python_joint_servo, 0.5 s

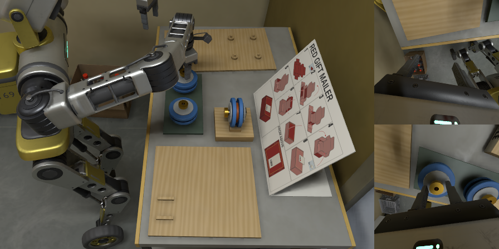R joints 102 1 -108 72 -73 77 52, 469 46 95, 0 0 -100, 26 -97 0, 44. L joints 104 70 -99 111 -84 92 5, 400 322 141, 0 0 -100, -58 -82 0, 83. Torso joints 416. Base. Camera 269 -777 909, 15 58 -80, 97 -25 0
right.servo_j([1.773, 0.016, -1.887, 1.260, -1.274, 1.340, 0.915])
right.gripper.move(0.044)
left.servo_j([1.816, 1.215, -1.727, 1.929, -1.463, 1.610, 0.094])
left.gripper.move(0.083)
torso.move(0.416)
base.move(0.000, 0.000, 0.000)

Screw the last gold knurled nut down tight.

right.servo_j([1.718, 0.031, -1.806, 1.258, -1.356, 1.399, -0.174])
